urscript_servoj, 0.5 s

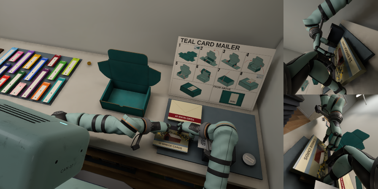R joints 18 27 16 108 114 -116 -17, 440 -261 883, 15 23 -96, 31 91 27, 45, tips 13 -11 103, 18 47 106, 4 47 105. L joints 60 12 -64 98 35 -63 34, 435 -181 884, 43 -17 -89, -25 92 -30, 45, tips 13 11 103, 18 -47 105, 4 -47 105. Torso joints 238. Base. Camera 52 -203 1617, 59 18 -79, 26 -96 -2
servoj([0.3122, 0.4676, 0.2742, 1.8880, 1.9845, -2.0286, -0.3025]) # right
rq_move(112) # right
set_thumb([0.013, -0.011, 0.103]) # right
set_index([0.018, 0.047, 0.106]) # right
set_middle([0.004, 0.047, 0.105]) # right
servoj([1.0436, 0.2022, -1.1241, 1.7141, 0.6084, -1.0992, 0.5904]) # left
rq_move(112) # left
set_thumb([0.013, 0.011, 0.103]) # left
set_index([0.018, -0.047, 0.105]) # left
set_middle([0.004, -0.047, 0.105]) # left
set_torso([0.238])
set_base([0.000, 0.000, 0.0000])

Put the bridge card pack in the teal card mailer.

servoj([0.3165, 0.4264, 0.2611, 1.9023, 1.9462, -2.0340, -0.2928]) # right
rq_move(139) # right
set_thumb([0.013, -0.011, 0.104]) # right
set_index([0.018, 0.047, 0.105]) # right
set_middle([0.003, 0.047, 0.105]) # right
servoj([1.0593, 0.1439, -1.1309, 1.6396, 0.5882, -1.0786, 0.5871]) # left
rq_move(138) # left
set_thumb([0.013, 0.011, 0.104]) # left
set_index([0.018, -0.046, 0.105]) # left
